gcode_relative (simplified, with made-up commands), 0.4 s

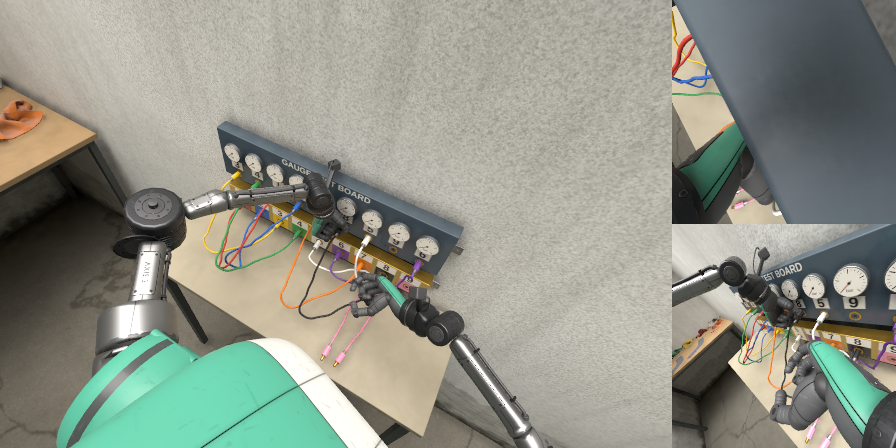R 398 77 266, -46 75 -47, 88 45 -14, 15, tips 17 26 106, 17 69 108, 6 43 74, -10 41 66, -21 39 60. L 592 192 218, 30 -68 -67, -3 -71 70, 0, tips 12 -40 103, 18 -63 106, 6 -45 63, -10 -43 56, -22 -42 51. Base. Camera 44 -27 967, 58 26 -77, 50 -86 8

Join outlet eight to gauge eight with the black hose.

T1 G91 G1 X0.0 Y0.0 Z0.0 A0.0 B0.0 C0.0 S15.8
T2 G91 G1 X-5.2 Y0.0 Z-3.2
